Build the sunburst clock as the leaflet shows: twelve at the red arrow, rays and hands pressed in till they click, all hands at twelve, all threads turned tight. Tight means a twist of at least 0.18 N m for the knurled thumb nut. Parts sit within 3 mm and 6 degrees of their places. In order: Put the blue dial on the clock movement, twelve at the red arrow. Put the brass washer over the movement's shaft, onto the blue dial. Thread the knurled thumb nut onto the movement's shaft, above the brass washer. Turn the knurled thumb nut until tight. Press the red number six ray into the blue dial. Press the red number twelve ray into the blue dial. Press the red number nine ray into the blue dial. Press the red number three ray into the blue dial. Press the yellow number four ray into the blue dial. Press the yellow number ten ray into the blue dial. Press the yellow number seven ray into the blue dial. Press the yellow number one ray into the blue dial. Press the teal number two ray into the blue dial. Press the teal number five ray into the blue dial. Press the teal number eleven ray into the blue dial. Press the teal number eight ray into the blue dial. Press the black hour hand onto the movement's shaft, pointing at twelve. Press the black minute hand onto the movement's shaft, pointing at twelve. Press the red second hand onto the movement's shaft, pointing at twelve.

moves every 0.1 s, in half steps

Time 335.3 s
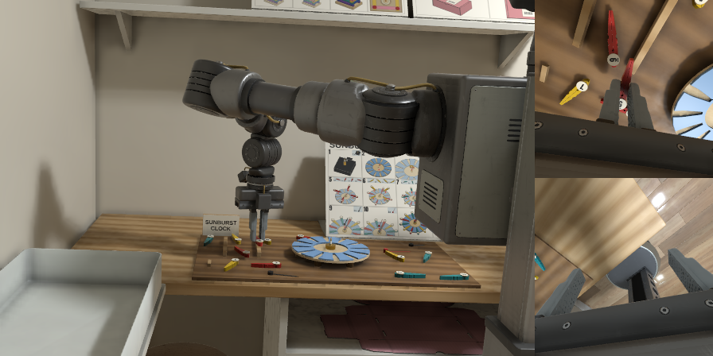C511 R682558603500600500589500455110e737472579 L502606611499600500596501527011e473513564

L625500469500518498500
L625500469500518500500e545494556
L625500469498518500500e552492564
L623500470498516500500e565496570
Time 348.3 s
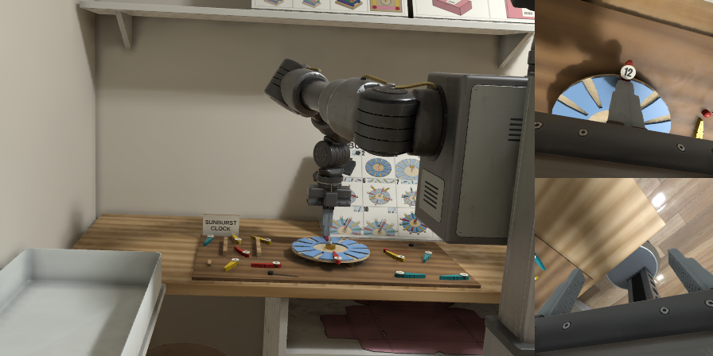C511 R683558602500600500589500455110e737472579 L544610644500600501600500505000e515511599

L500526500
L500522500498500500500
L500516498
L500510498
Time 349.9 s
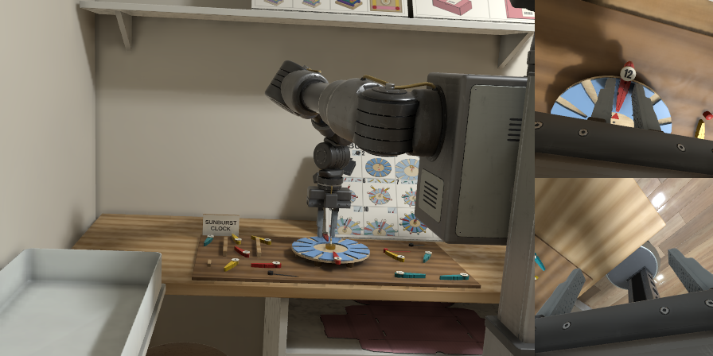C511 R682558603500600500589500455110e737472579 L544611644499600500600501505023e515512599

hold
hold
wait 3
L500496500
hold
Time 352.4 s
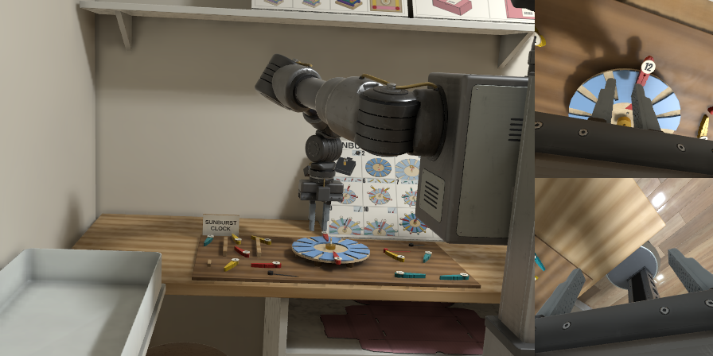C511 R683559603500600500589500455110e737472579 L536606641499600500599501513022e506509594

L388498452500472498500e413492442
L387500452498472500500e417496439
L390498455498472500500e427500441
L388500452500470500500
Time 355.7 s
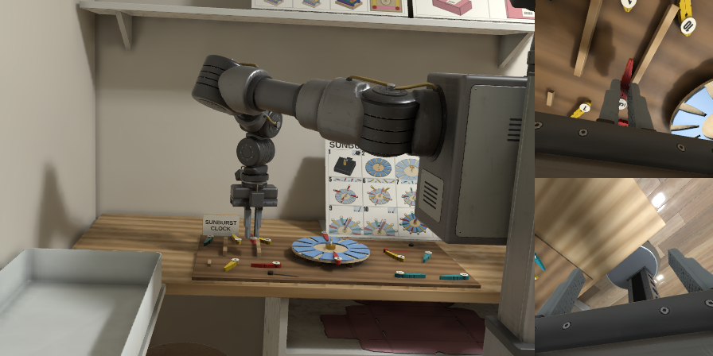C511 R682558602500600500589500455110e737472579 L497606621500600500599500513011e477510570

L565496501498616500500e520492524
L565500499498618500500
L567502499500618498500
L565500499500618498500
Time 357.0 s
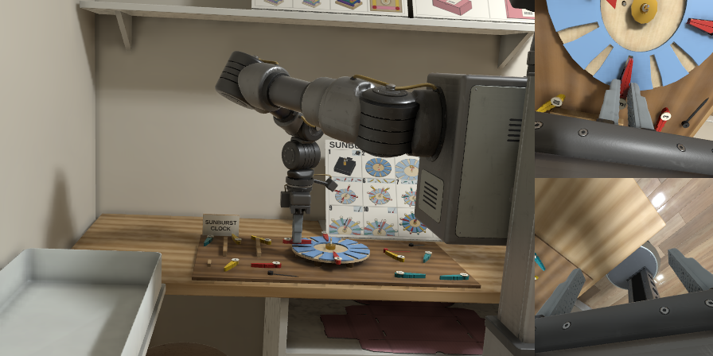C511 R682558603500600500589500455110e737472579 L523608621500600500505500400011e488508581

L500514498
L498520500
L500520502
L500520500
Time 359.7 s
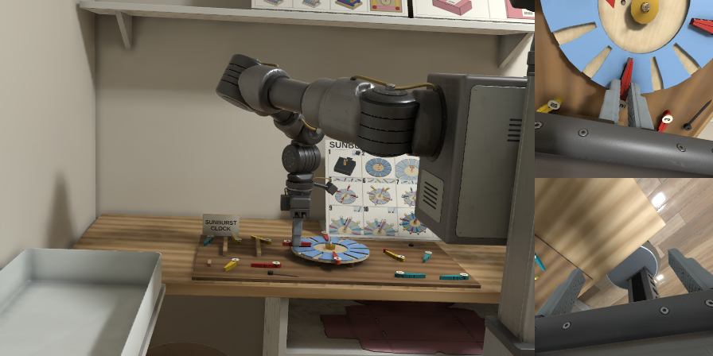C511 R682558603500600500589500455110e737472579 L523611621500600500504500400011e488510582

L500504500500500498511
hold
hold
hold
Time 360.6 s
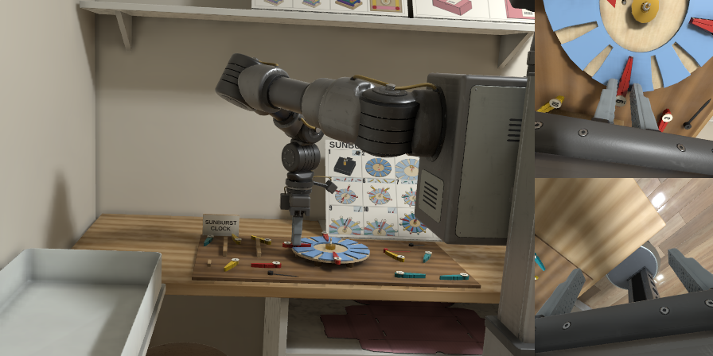C511 R682558603500600500589500455110e737472579 L523609621500600500504500400011e488509581

hold
L500502500
L500508500
L500514500
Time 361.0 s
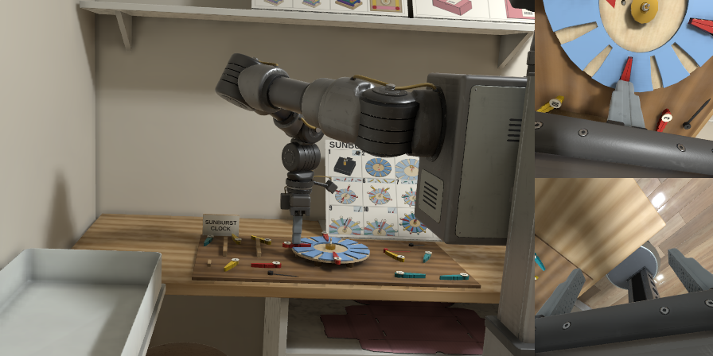C511 R682558603500600500589500455110e737472579 L523610621500600500504500400000e488510581

L500518500
L500524500
hold
hold
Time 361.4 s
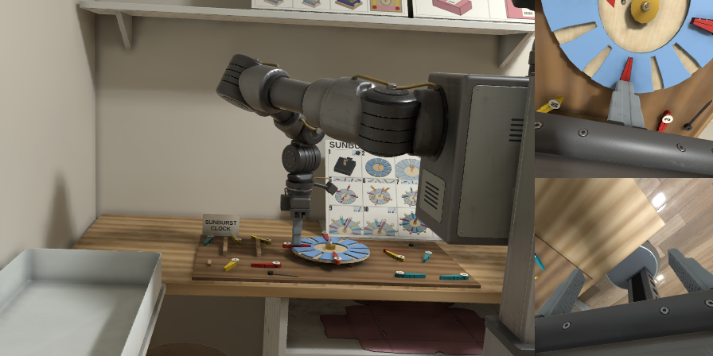C511 R683558602500600500589500455110e737472579 L523610621500600501504501400000e488510581

L500516500
L500508500
L500502500
L500496500500500500523
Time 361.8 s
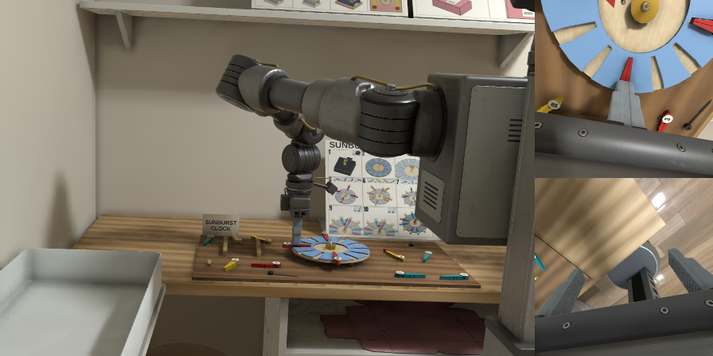C511 R682559602500600500589500455110e737472579 L523610621500600500504500400000e488510581

L500494500
hold
hold
hold
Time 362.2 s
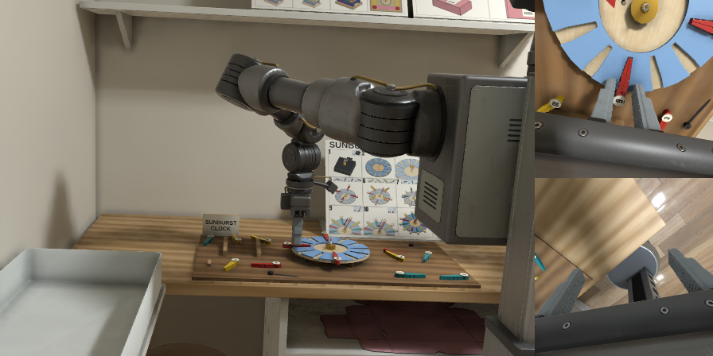C511 R683558603500600500589500455110e737472579 L523609621500600500504500400023e488510581

hold
hold
L500506500
L500510500
L500510500
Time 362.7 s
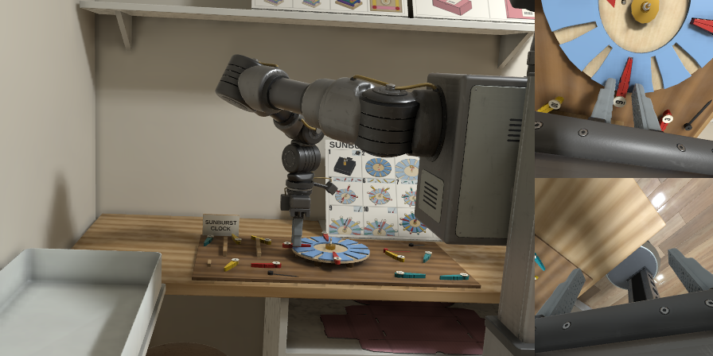C511 R682558603500600500589500455110e737472579 L523610621500600500504500400023e488510581

L500504500
hold
L500498498500500500484
hold
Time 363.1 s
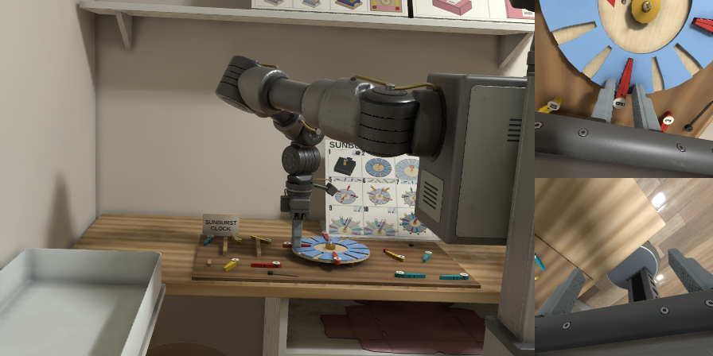C511 R682558603500600500589500455110e737472579 L523611621500600500504500400022e488511581

L500500500
hold
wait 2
L500498500
L500494500
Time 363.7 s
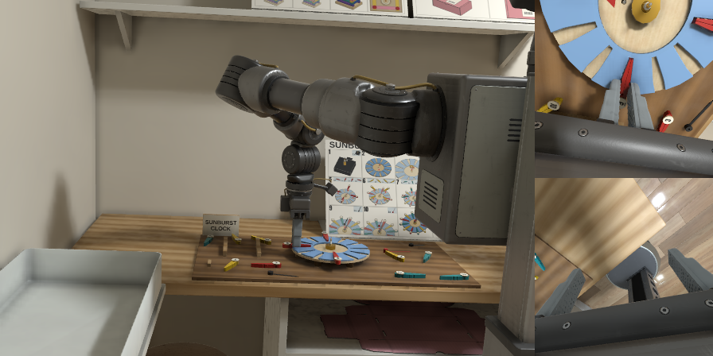C511 R682558603500600500589500455110e737472579 L523611621500600500504500400011e488511581

hold
hold
hold
L500500500500500500511
L500504500
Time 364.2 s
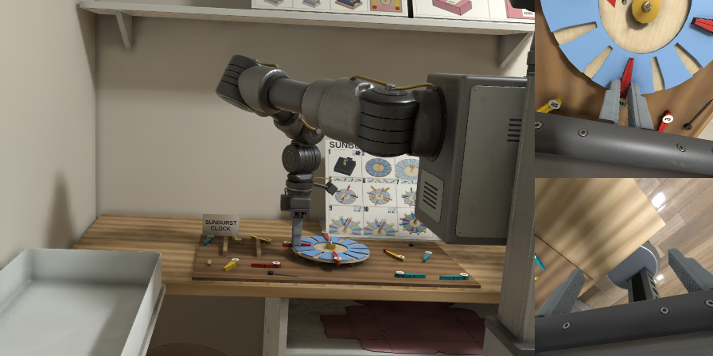C511 R682558603500600500589500455110e737472579 L523610621499600500504500400011e488510582

hold
hold
hold
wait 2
L493488491
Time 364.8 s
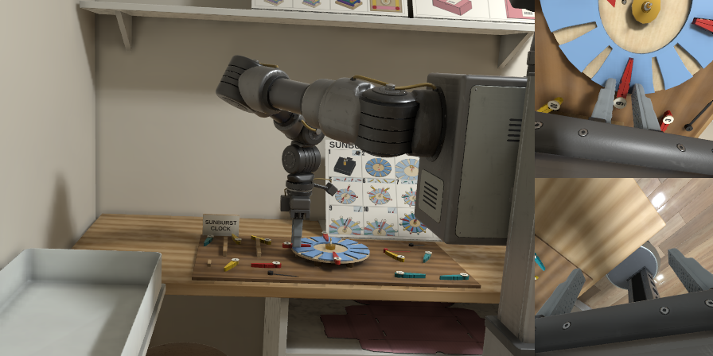C511 R682558603500600500589500455110e737472579 L523611621500600500504500400022e488511582

L484476477500498500500
L460478448500496500500
L440492423500494500500e435490428
L427504404498492498500e423510407
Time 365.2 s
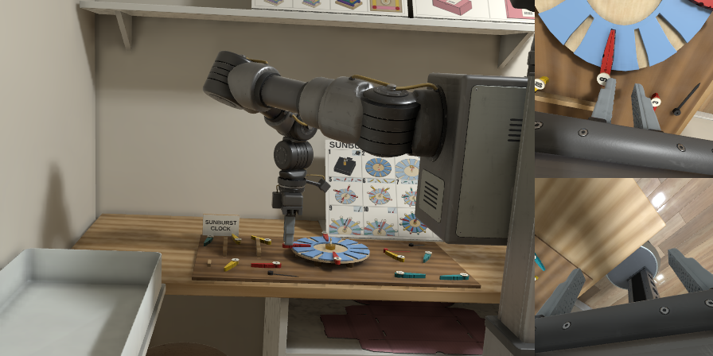C511 R683559603500600500589500455110e737472579 L516607612499600500507500400022e480508572

L430510409498494498500e427526404
L450522437500496500500e453530433
L475530467
L493522491
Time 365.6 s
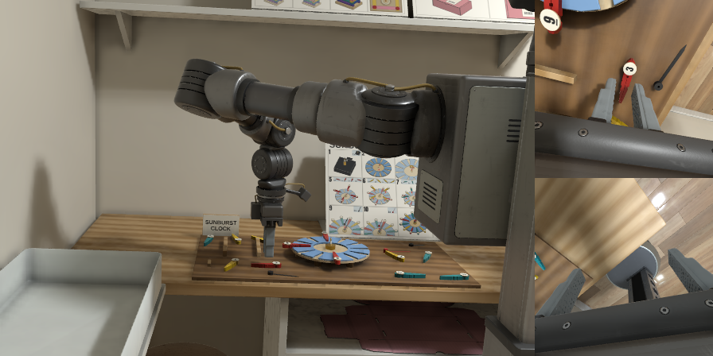C511 R682558602500600500589500455110e737472579 L505611598500600500510500401022e469513558

L498508498
hold
hold
hold
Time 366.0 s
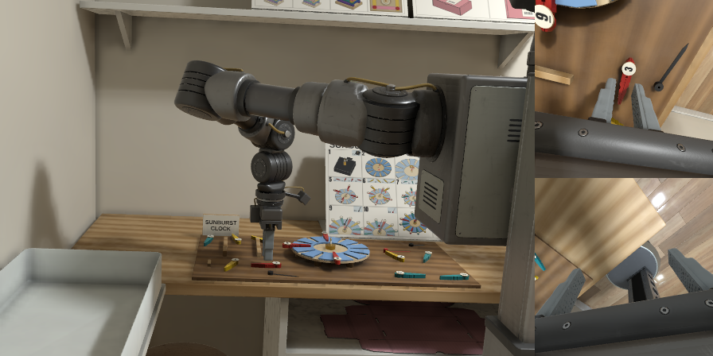C511 R682558603500600500589500455110e737472579 L505612598500600500510500401022e469514558

hold
hold
hold
L500516498
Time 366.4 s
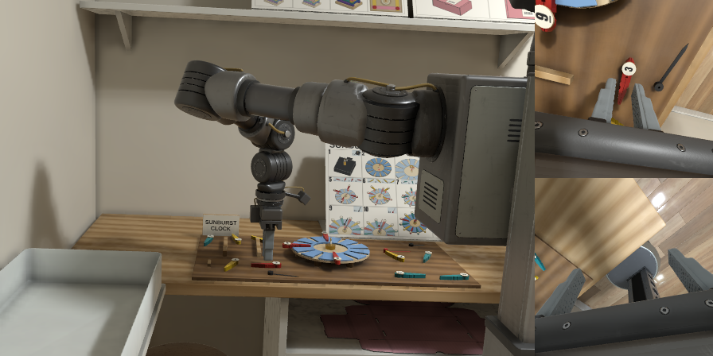C511 R683559603500600500589500455110e737472579 L505612598500600500510500401022e469514558

L500530498
L500524498500502500500
L500510500
hold
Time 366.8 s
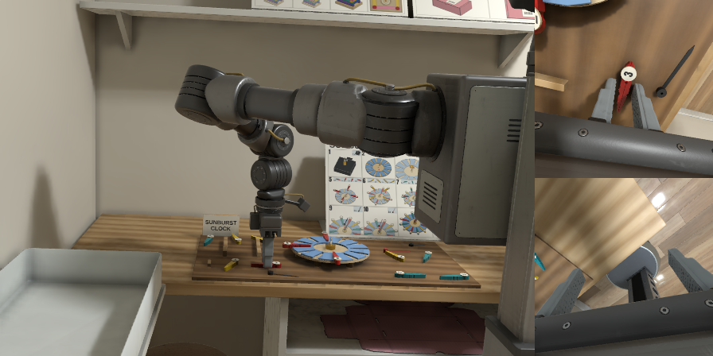C511 R682558603500600500589500455110e737472579 L505616598500600500509500400022e470516559

hold
L500498498500500500485
hold
L500500500
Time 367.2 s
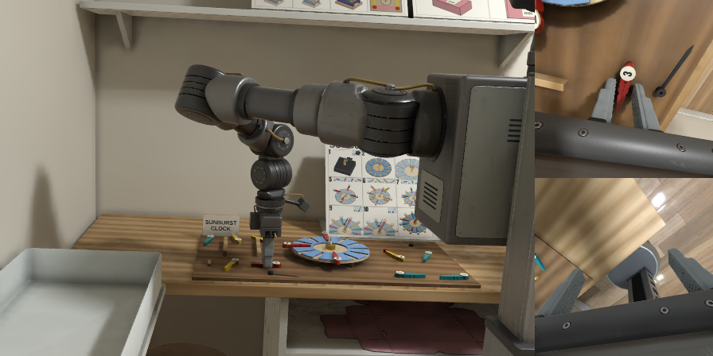C511 R682558603500600500589500455110e737472579 L505616597500600500509500400020e469516559

hold
hold
hold
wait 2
L500482500
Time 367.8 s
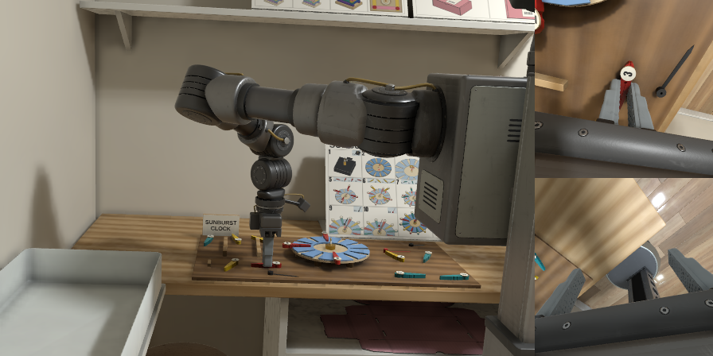C511 R682558603500600500589500455110e737472579 L505616597500600500509500400011e469516559

L502460500
L515432507
L536418514
L570436528
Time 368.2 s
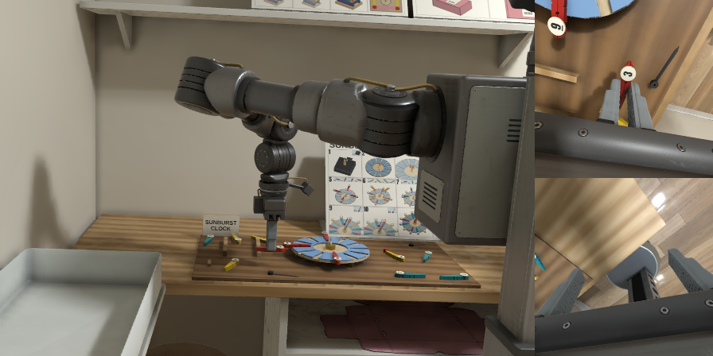C511 R682558602500600500589500455110e737472579 L508604599500600501509501400011e470510559

L598470541498502502500e562468586
L613496548498504502500
L617500551
L616500546500502498500
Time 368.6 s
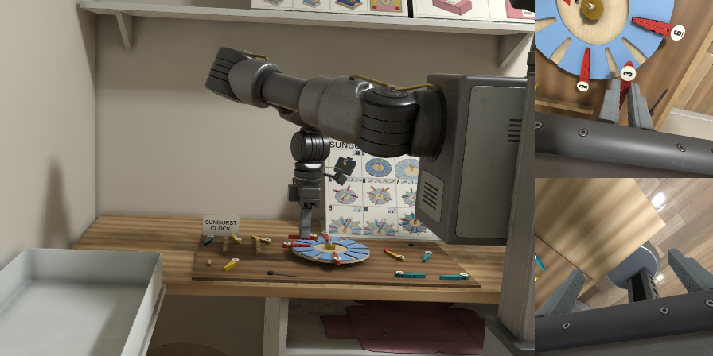C511 R683559603500600500589500455110e737472579 L530601608499600499508499400011e485506577

L616500546500502498500
L616500546500504498500
L614502546e602498566
L608510543
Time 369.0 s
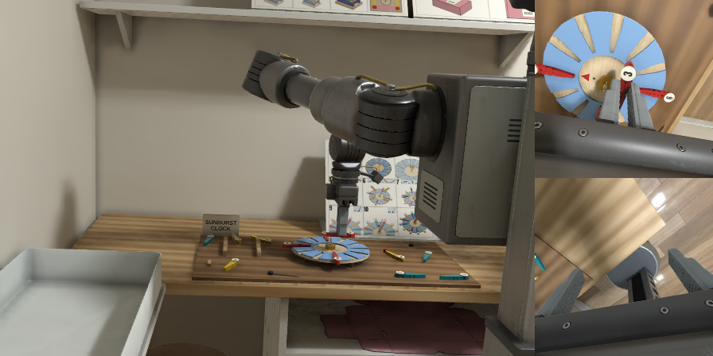C511 R682558603500600500589500455110e737472579 L553601617500600499506499400011e504506593

L595520539502502500500
L561534525
L528536513
L506526503
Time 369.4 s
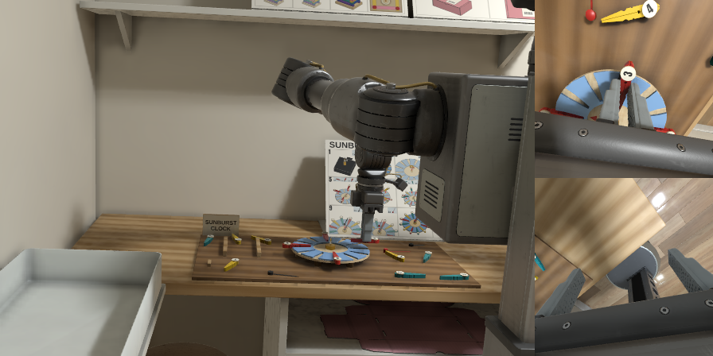C511 R683559603500600500589500455110e737472579 L567607623499600500505500400011e518511600

hold
hold
hold
hold
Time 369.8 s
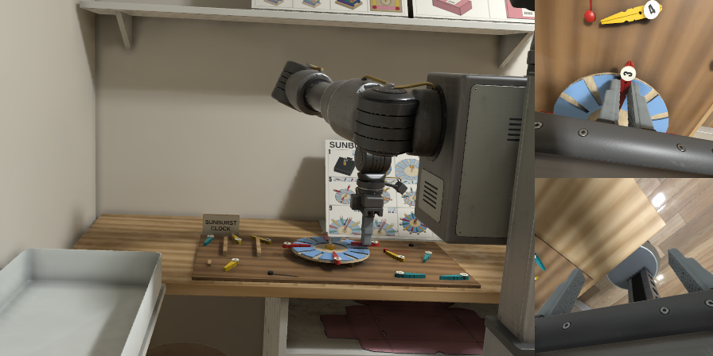C511 R682558603500600500589500455110e737472579 L568608623500600500505500400011e518512600

hold
L498500500
hold
hold
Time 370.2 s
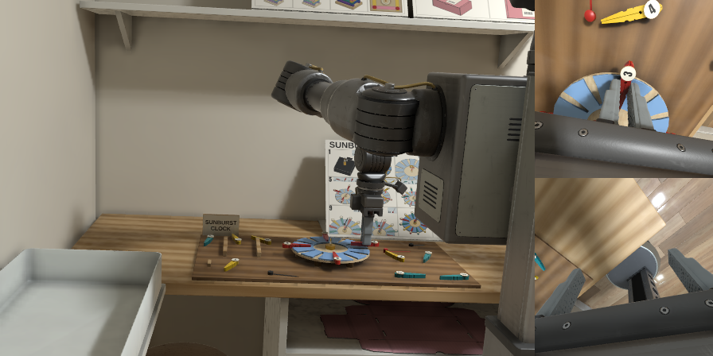C511 R682558603500600500589500455110e737472579 L567608623500600500505500400011e518512600

L500506500
L500514500
L500522500
L500522502
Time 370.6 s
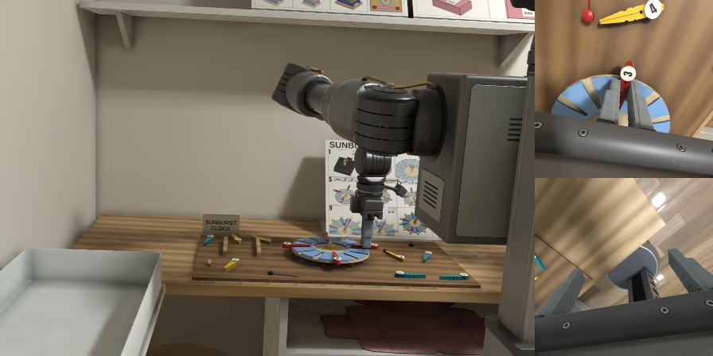C511 R682558603500600500589500455110e737472579 L567611623500600500505500400011e518513600

L500520500
L500524500
hold
L498518500
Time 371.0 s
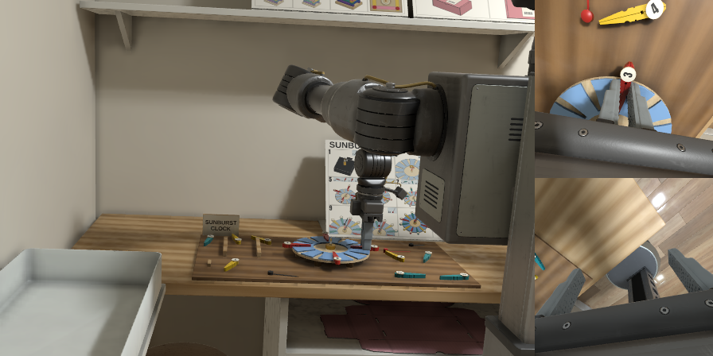C511 R683558602500600500589500455110e737472579 L567611623499600500505500400012e519514601

L498506500
L498494500
L498492500
L500492500
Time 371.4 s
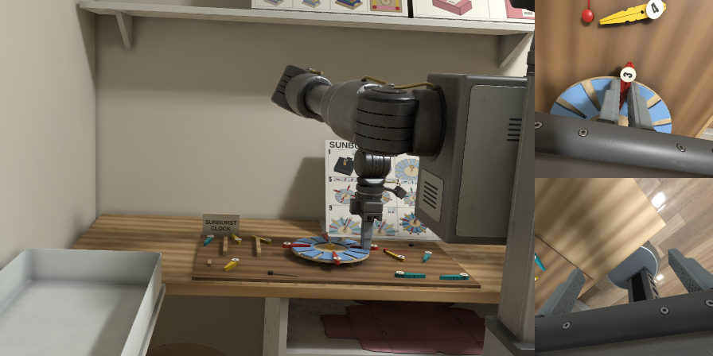C511 R682559603500600500589500455110e737472579 L567611623500600500505500400012e518514600

hold
L500496500
hold
hold
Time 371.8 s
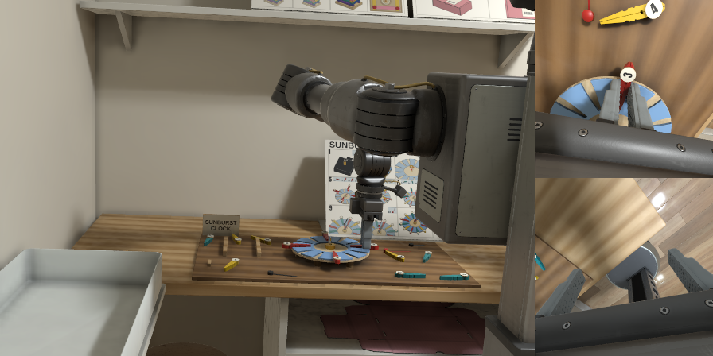C511 R682558603500600500589500455110e737472579 L567611623500600500505500400011e518514600

L500502500500500502511
L500504500
L500504500
hold
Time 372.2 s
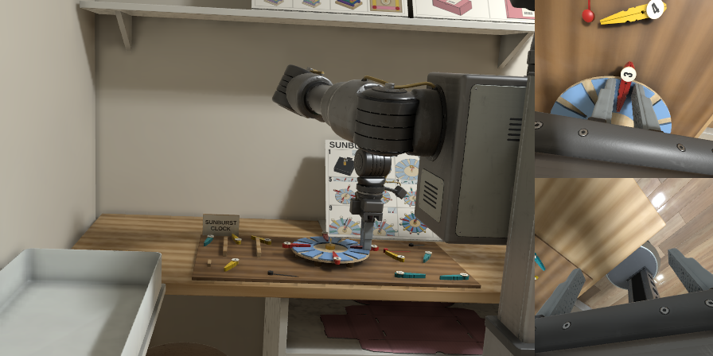C511 R682558603500600500589500455110e737472579 L567611623499600500505500400022e519514600

hold
hold
hold
L500500498
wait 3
L508488501500498500500
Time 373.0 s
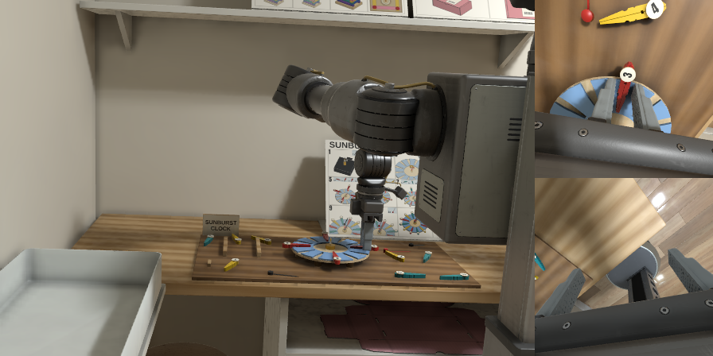C511 R682558603500600500589500455110e737472579 L567611623499600500505500400022e519514600

L518478503500488500500
L524478504500454500500
L524488504500416500500
L526496504500396500500e521500508
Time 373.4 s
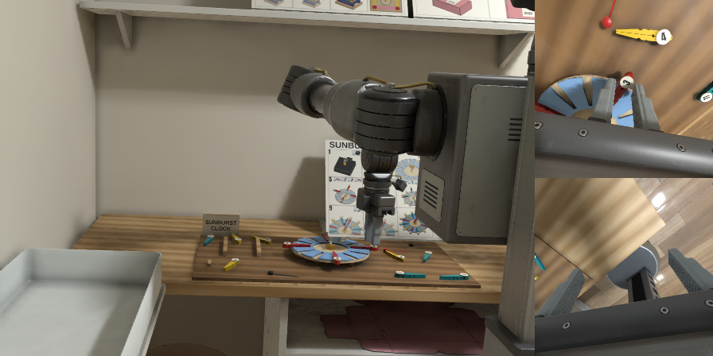C511 R683558603500600500589500455110e737472579 L572608624500600499544500410022e521514601

L532498505500390500500e529494509
L535498506500388500500e529500509
L538500504500388500500e537498508
L537500506502386500500e537498508
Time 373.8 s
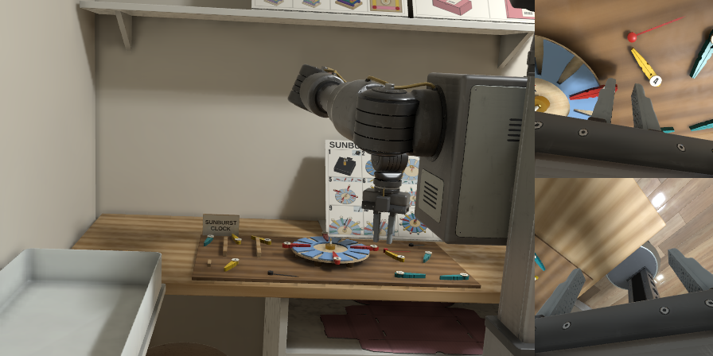C511 R682559603500600500589500455110e737472579 L579608625500600499595500468022e528513603

L533502508502386502500e537498508
L530504505500388500500e529506507
L524508504500398500500e519518505
L522520504500434500500e519524505
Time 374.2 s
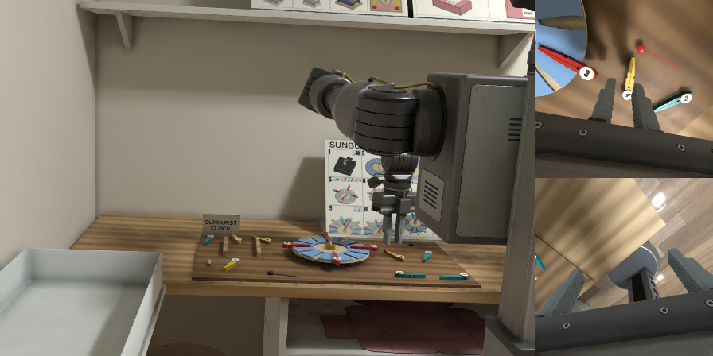C511 R683558603500600500589500455110e737472579 L585608626500600500594500535022e534514605

L518530503500472500500
L512522502
hold
hold
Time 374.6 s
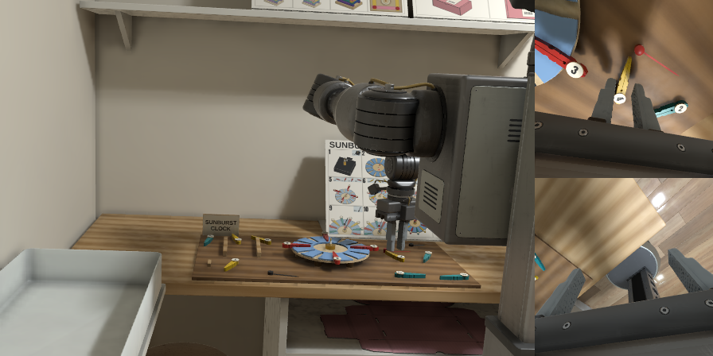C511 R683558603500600500589500455110e737472579 L587613627500600500589500547022e536518605

hold
hold
L500514498
L503528496
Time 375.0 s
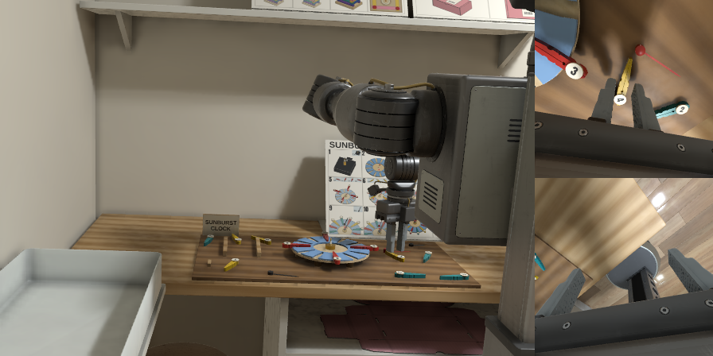C511 R683558603500600500589500455110e737472579 L587614626500600499589500546022e536518605

L501524496
hold
L500500500
L500500500502500500485
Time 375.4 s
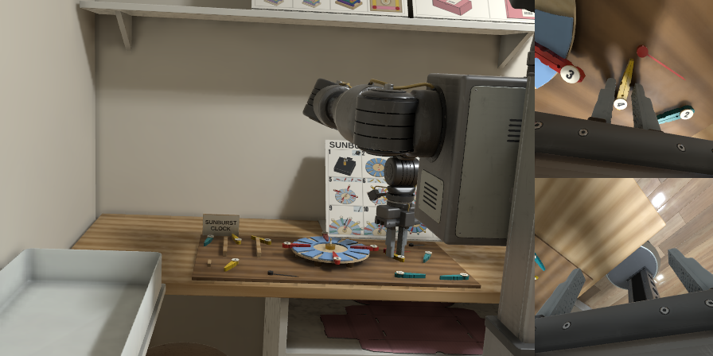C511 R682558603500600500589500455110e737472579 L587616626500600500589500546022e537521605

hold
L500500500500500500500
hold
hold
hold
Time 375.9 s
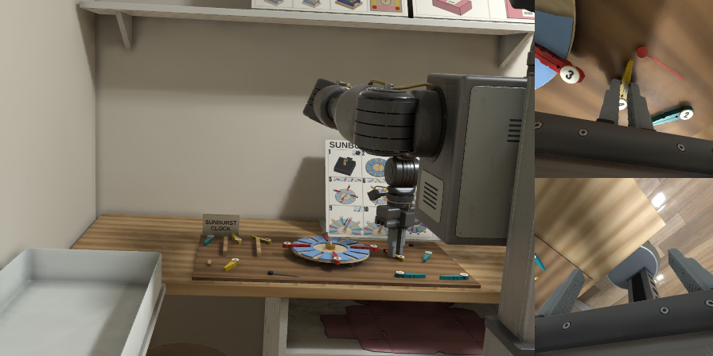C511 R682558603500600500589500455110e737472579 L587616626500600500589500546012e537521605

L500480498
L493462495500496500500
L465448478500474500500e455454490
L432450458500448500500e426450481
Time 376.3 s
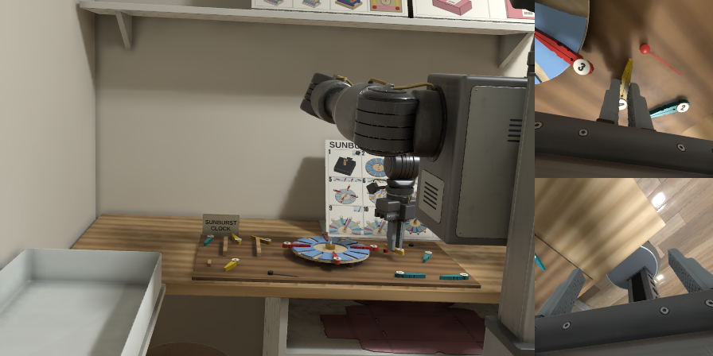C511 R683559603500600500589500455110e737472579 L585610625500600500585500552011e533516605

L406468443500428500500e403466471
L401492440498424502500
L423510452498442502500
L454512472500466502500
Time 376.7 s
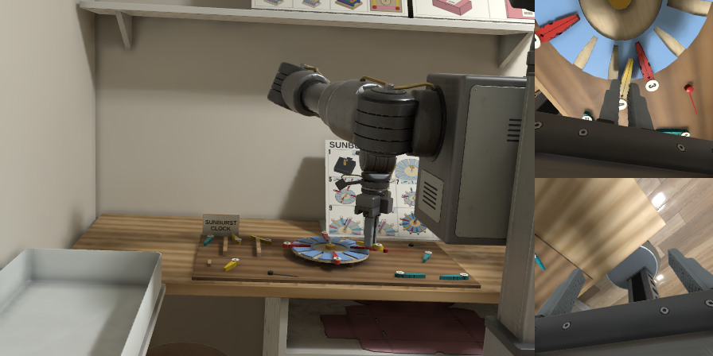C511 R682558602500600500589500455110e737472579 L567607614500600500552500585011e515512599

L480510486
L495504495500496500500
hold
hold
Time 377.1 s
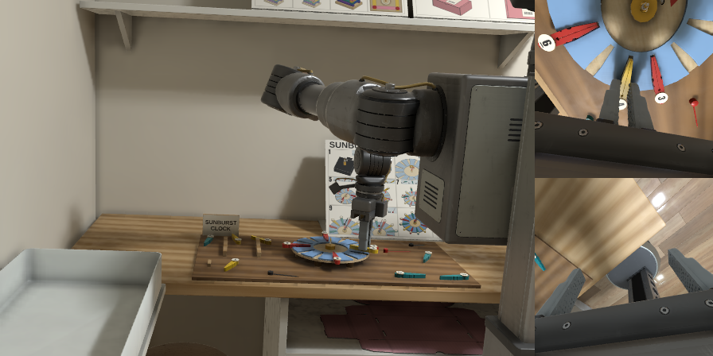C511 R683559603500600500589500455110e737472579 L565608612499600500546500589011e512514598

hold
L500506502
L500514502
L500520500
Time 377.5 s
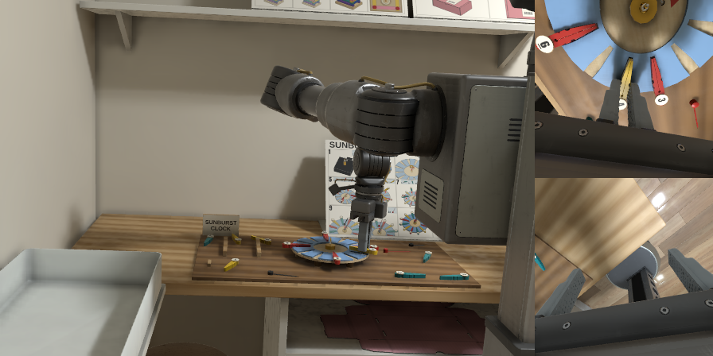C511 R683558603500600500589500455110e737472579 L564609612499600500547500588011e512515598

L500522500
L500520500
L500524500
hold
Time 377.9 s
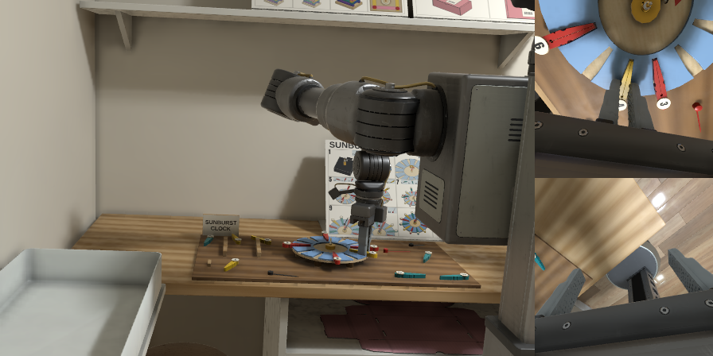C511 R683558602500600500589500455110e737472579 L565611612499600501546500589012e512516598

L500518500
L500506500
L500494500
L500492500
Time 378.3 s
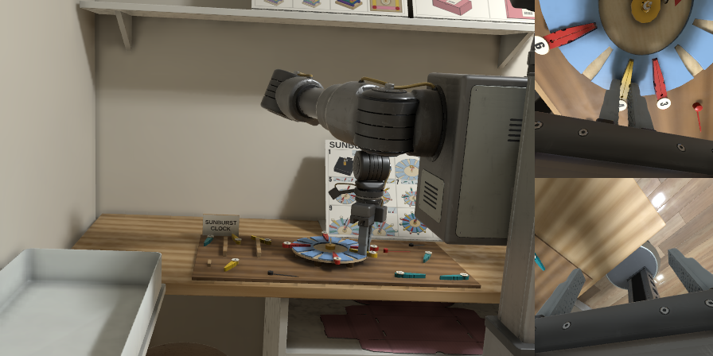C511 R682559603500600500589500455110e737472579 L565611612499600500547500588011e512516598

hold
L500496500
hold
hold
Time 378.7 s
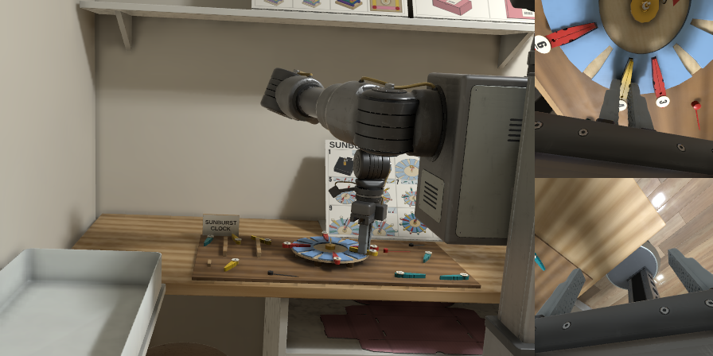C511 R683558602500600500589500455110e737472579 L565610612499600500547500588011e512516598

hold
L500498500
L500494498
hold
